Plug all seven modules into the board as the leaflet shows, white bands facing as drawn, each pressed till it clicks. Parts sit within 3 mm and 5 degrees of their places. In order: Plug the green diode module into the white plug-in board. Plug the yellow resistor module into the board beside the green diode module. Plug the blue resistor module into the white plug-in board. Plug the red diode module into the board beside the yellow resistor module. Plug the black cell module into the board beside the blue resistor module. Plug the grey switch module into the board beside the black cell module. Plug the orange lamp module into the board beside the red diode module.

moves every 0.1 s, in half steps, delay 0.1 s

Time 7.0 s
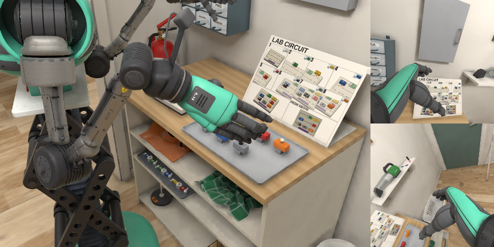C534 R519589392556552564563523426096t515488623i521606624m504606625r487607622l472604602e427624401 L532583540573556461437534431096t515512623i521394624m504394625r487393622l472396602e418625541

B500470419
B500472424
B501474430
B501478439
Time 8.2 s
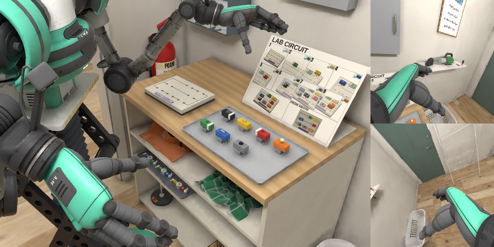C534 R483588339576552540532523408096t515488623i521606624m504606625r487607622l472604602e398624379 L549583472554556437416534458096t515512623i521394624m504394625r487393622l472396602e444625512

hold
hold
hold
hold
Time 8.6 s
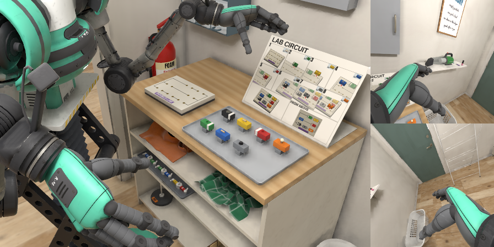C534 R483589338576552540532523408096t515488623i521606624m504606625r487607622l472604602e398624379 L549583472554556437416534458096t515512623i521394624m504394625r487393622l472396602e444625512

hold
Lr500503501
Li501500500m501500500r500525500l501510505
Li502500500m502500500r501555484l504540505
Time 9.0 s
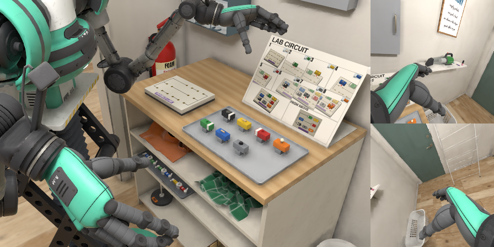C534 R483589339576552540532523408096t515488623i521606624m504606625r487607622l472604602e398624379 L549583472554556437416534458096t515512623i521394624m504394625r487396622l472396602e444625512

Li502500500r502558458l507562483
Lr502536448l506550456
Lr501511464l503522457
Ll500501475
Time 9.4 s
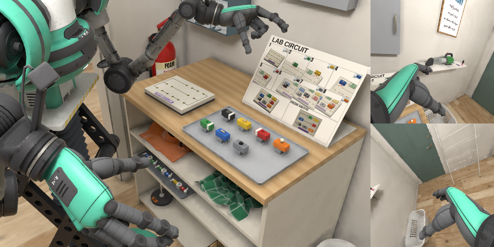C534 R483589339576552540532523408096t515488623i521606624m504606625r487607622l472604602e398624379 L549583472554556437416534458096t515512623i523394624m506394625r489460575l479462575e444625512

Lr500499496l500499494
L500504503501504502500t500497501i500506501m500503500l500499497
L495520515507522505500t500491501i500512501m500509500e511494576
L490538528511542509500t500488501i500514501m500512500r500500499e513486624
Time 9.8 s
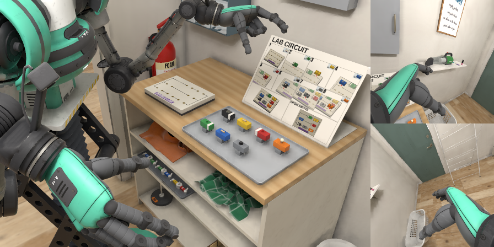C534 R483589338576552540532523408096t515488623i521606624m504606625r487607622l472604602e398624379 L548585472550558436413534463094t515508624i523402625m506398625r490459566l478461560e445625516

L486548542516556512500t500488500i501512500m500512500
L486552547518562511500t500489500i501504500m500512500
L484552546521564508500t500494500i500504500m500505500
L485552543519562507500t500494500i500504500m500505500
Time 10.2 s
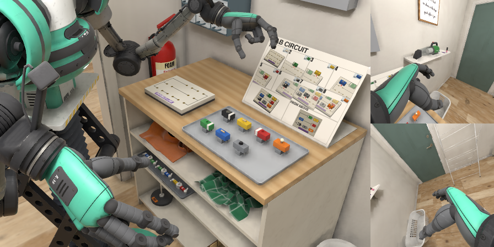C534 R483588339576552540532523408096t515488623i521606624m504606625r487607622l472604602e398624379 L545594480523567430405530498068t515495624i524412626m506412625r490460566l478461560e447621536

L483550541520562504500t500494500i500503500m500502500l501500499e521464554
L482552543520562501500t501481499i499508500m500509499r500500498l501500498e526466536
L482552543521564500500t500496500i500502500m500503500r501500500l501500500e532468525
L483554544521562497500t500505500i500499500m500499500r500500501
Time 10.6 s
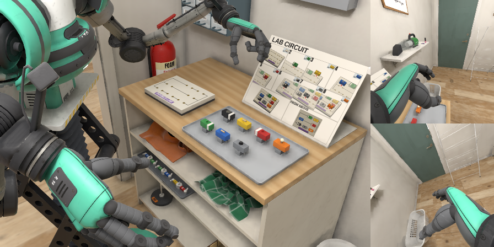C534 R483589339576552540532523408096t515488623i521606624m504606625r487607622l472604602e398624379 L540605488492577437412525541049t516482624i523419626m506418625r490460565l479461559e450614548

L483554541522562494500t499510500l500500501
L482554540520562493500
L481554538519562491500
L479554537518562487500
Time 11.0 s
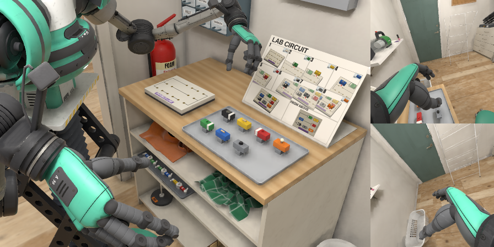C534 R483589339576552540532523408096t515488623i521606624m504606625r487607622l472604602e398624379 L535618498471587459443519580060t515491624i524416626m506415625r490460566l479461560e459606551

L479552537517562485500
L478554538515562484500
L478554541514560482500
L476554540513560481500
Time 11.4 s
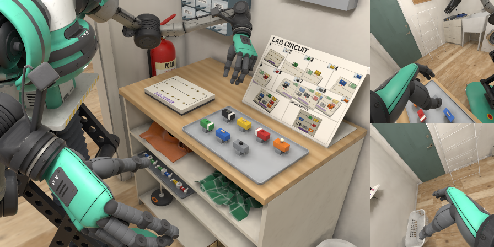C534 R483589339576552540532523408096t515488623i521606624m504606625r487607622l472604602e398624379 L531627506468592479478514597061t515491624i524416626m506415625r490460566l479461560e464603550

L476552540510562481500e513478512
L475554538507562481500e509472522
L475556541503562479500e504474523
L475556541500562479500e500478521
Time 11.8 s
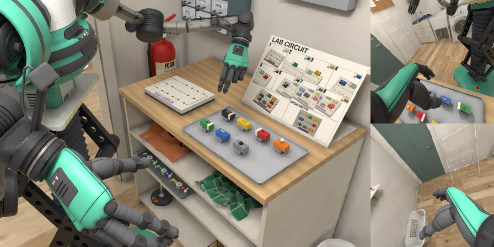C534 R483589339576552540532523408096t515488623i521606624m504606625r487607622l472604602e398624379 L527639514476597497521508597061t515491624i524416626m506415625r490460566l479461560e466599553

L475558538500562479500e497484518
L476560537497560479500
L480562531494560478500
L484568525491558481500
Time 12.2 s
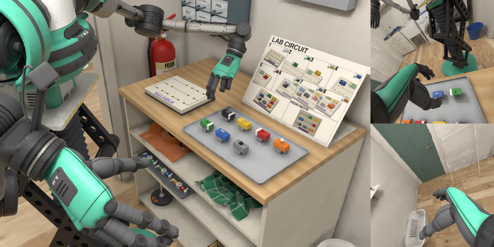C534 R483589339576552540532523408096t515488623i521606624m504606625r487607622l472604602e398624379 L523650522491600503560503580061t515491624i524416626m506415625r490460566l479461560e466596556

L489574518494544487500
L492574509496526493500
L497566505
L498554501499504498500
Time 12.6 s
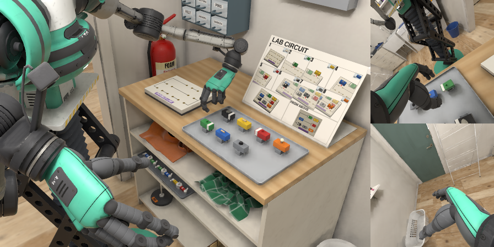C534 R483589339576552540532523408096t515488623i521606624m504606625r487607622l472604602e398624379 L521665526499600500579500561061t515491624i524416626m506415625r490460566l479461560e465598555

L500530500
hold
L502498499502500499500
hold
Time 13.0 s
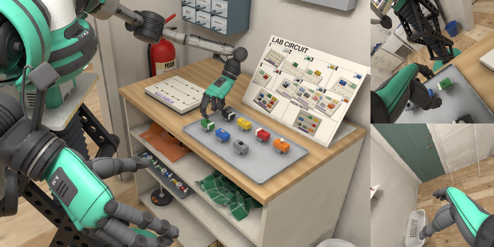C534 R483589339576552540532523408096t515488623i521606624m504606625r487607622l472604602e398624379 L521670526500600500580500560061t515491624i524416626m506415625r490460566l479461560e466600552

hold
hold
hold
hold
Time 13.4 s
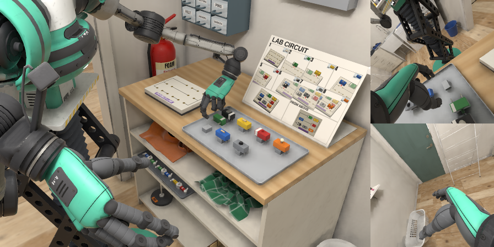C534 R483589339576552540532523408096t515488623i521606624m504606625r487607622l472604602e398624379 L521670526500600500580500560061t515491624i524416626m506415625r490460566l479461560e466600552

hold
L502500509499476498500t500504500i500496500m500496500
L505500517499452498500t500509500i500490500m500491500
L506500524497440497500t500511500i500489500m500489500
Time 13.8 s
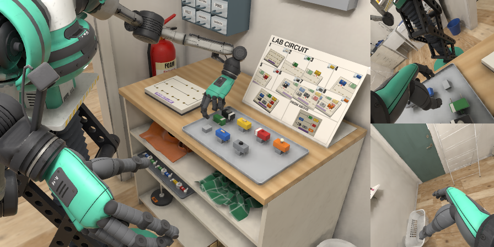C534 R483589338576552540532523408096t515488623i521606624m504606625r487607622l472604602e398624379 L521670527500600500570500571069t515495624i524411626m506411625r490460566l479461560e463600554

L506498522497440497500
L506500522497438497500
L507500520497438497500
L507500520499440496500e449494539
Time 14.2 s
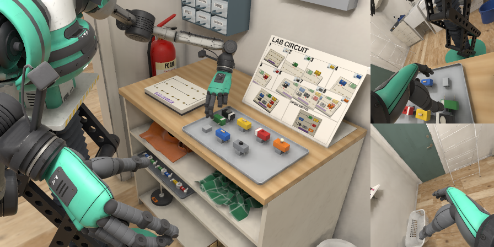C534 R483589339576552540532523408096t515488623i521606624m504606625r487607622l472604602e398624379 L523671531502600499534500594084t515503624i524404626m506403625r490460566l479461560e454601561

L507498520499440496500
L504500520499440496500
L504502520499438496500
L506504519499440496500
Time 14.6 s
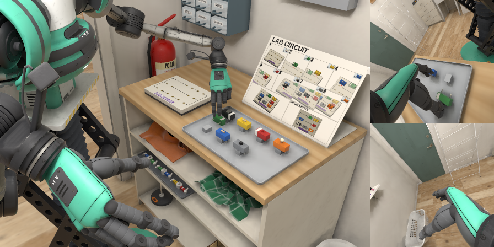C534 R483589339576552540532523408096t515488623i521606624m504606625r487607622l472604602e398624379 L524671535505600501493500600084t515503624i524404626m506403625r490460566l479461560e444600568

L506506519500440494500
L505510517502440496500
L503514513502442496500
L504520510500456497500
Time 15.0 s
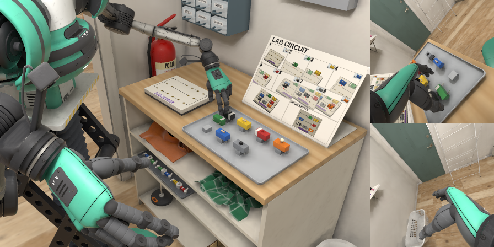C534 R483589339576552540532523408096t515488623i521606624m504606625r487607622l472604602e398624379 L525672539507600503458500591084t515503624i524404626m506403625r490460566l479461560e437598572

L502526506500472497500
L503520503502486499500
L500508500
hold
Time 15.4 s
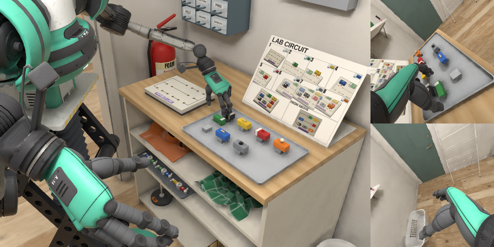C534 R483589339576552540532523408096t515488623i521606624m504606625r487607622l472604602e398624379 L526676540507600505442500581084t515503624i524404626m506403625r490460566l479461560e434599572

hold
hold
L506516500498500501500t500494500i500504499m500505500
L513532499498498501500
L514544498t500494500i500504500m500505500
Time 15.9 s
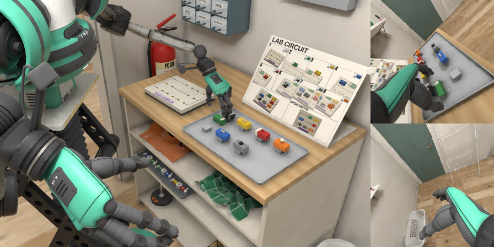C534 R483589339576552540532523408096t515488623i521606624m504606625r487607622l472604602e398624379 L526678540507600505442500581078t515500624i524407625m506406625r490460566l479461560e434599572

L510540499t500499500m500501500
L504534499t500490501i500507501m500505500r500500499l500500499
L501524502t500498500i500502500m500502500r501500500l501500500
L500512500t500493500i500503500m500504500l500500499
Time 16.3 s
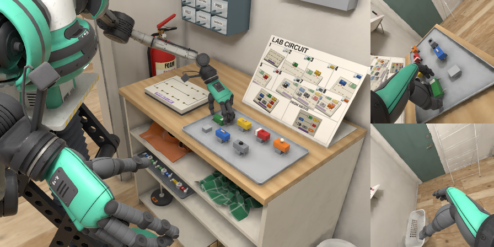C534 R483589339576552540532523408096t515488623i521606624m504606625r487607622l472604602e398624379 L528686540507600505441500581066t515492625i524412626m506411625r490460566l478461559e437604567

Lt500503499i500499499m500501500l501500500
Lr499500500
Lt500503500i500499500
hold
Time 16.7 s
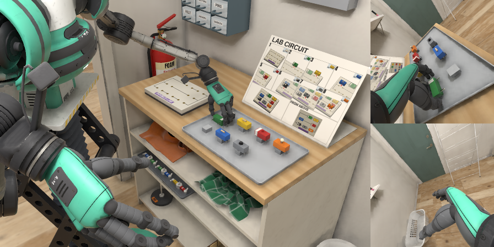C534 R483589339576552540532523408096t515488623i521606624m504606625r487607622l472604602e398624379 L528687540507600505441500581067t515494624i524412625m506413625r490460566l479461559e437605566

Lt500493500i500507500m500506500
Lt500487500i500512500m500511500
Lt500488500i500512500m501512500
Lt500489500i500511500m501511500
Lt500497500i500501500m500500499
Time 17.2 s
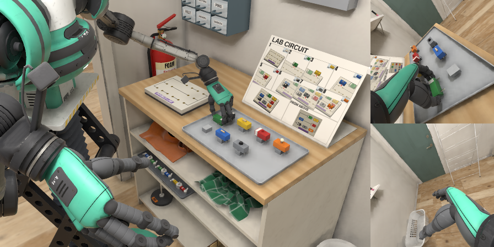C534 R483589339576552540532523408096t515488623i521606624m504606625r487607622l472604602e398624379 L528687540507600505441500581049t515486625i524422625m506422626r490460566l479461559e437605566

Lt501488498i499502499m499502498r500500497l500500498
Lt502479497i499506499m499506498
Lt502481497i499508499m500508498r500500497l501500497
Lt502480496i499512498m500512498r500500497
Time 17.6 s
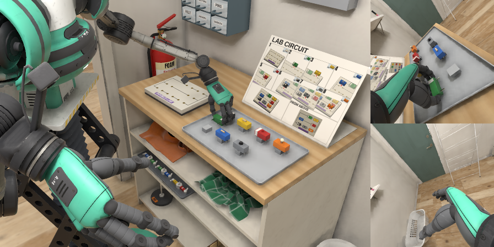C534 R483589339576552540532523408096t515488623i521606624m504606625r487607622l472604602e398624379 L528687540507600505441500581047t515483624i524421625m506421625r490460563l479461557e437605566

Lt501481496i499513498l501500498
Lr500500497l500500498
Lt501480496l500500498
Lt501479496i499511499m500510498r500499497l500500498
hold
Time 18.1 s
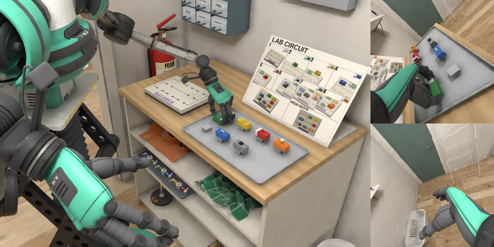C534 R483589339576552540532523408096t515488623i521606624m504606625r487607622l472604602e398624379 L528687540507600505441500581047t515484624i524423625m506422625r490460560l479460554e437605566

Lr500499498l500499498
L500496500
L500478500
L497460500503498497500r500499499l500499499
L496458498509498486500
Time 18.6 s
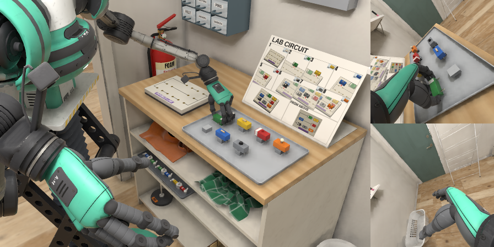C534 R483589339576552540532523408096t515488623i521606624m504606625r487607622l472604602e398624379 L528684540507600505441500581047t515484624i524422626m506422625r490459557l478459552e436603568

L490466495519500476500
L486472491523500469500r499499499
L487474488525500465500
L484478482525500465500
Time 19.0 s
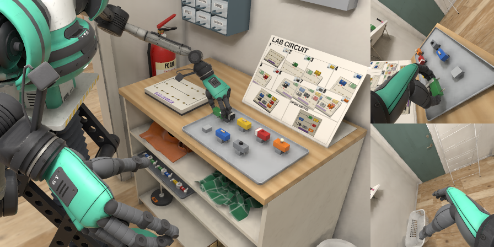C534 R483589339576552540532523408096t515488623i521606624m504606625r487607622l472604602e398624379 L527678540521597516440500580047t515484624i524423626m506422625r490458556l478459551e430599573

L483482480525500465500
L480486477525500465500
L479490479526500466500
L477494480526500466500
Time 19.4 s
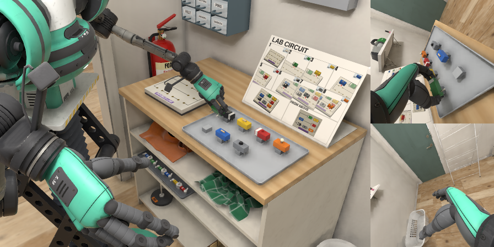C534 R483589339576552540532523408096t515488623i521606624m504606625r487607622l472604602e398624379 L525674536543585531441501580047t515484624i524423626m506422625r489458556l478459551e418602571

L477498480528498465500
L476502481528498465500
L474504480528498465500
L477504480528500465500
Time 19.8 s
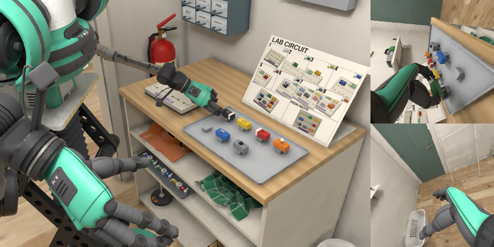C534 R483589339576552540532523408096t515488623i521606624m504606625r487607622l472604602e398624379 L521672533560566544440500580047t515484624i524423626m506422625r489458556l478459551e402614555

L479508479528500465500
L479508479528498465500
L477514480526498466500
L480518480523500472500
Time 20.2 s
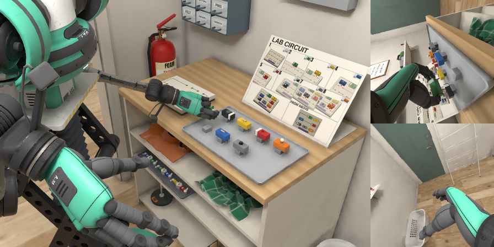C534 R483589339576552540532523408096t515488623i521606624m504606625r487607622l472604602e398624379 L516673528574538555440500580047t515484624i524423626m506422625r489458556l478459551e388621523

L484522485519500476500e501504414
L491514489
L496506498
L501498502502500499500
